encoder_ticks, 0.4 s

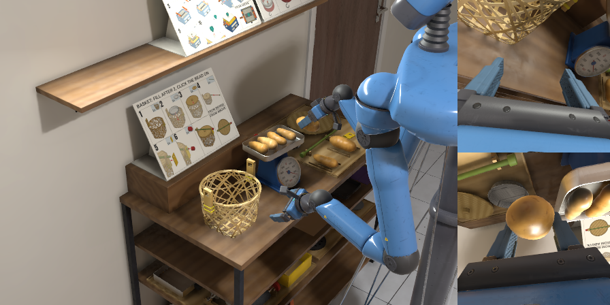R joints 15 2 128 4 -89 -3, 532 -319 1007, 65 -10 -75, 17 98 2, 57. L joints -20 -29 126 1 -43 -151, 412 90 898, 75 -29 -59, -4 -91 40, 94. Torso joints 700. Base. Camera -333 1556 2140, 47 -71 -53, -83 -55 0
2216,2070,3500,2093,1039,2013,57,1818,1715,3481,2060,1562,327,94,700,0,0,2048

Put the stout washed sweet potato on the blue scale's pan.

2002,2200,3448,1930,937,2182,47,1818,1715,3481,2061,1562,326,94,700,0,0,2048
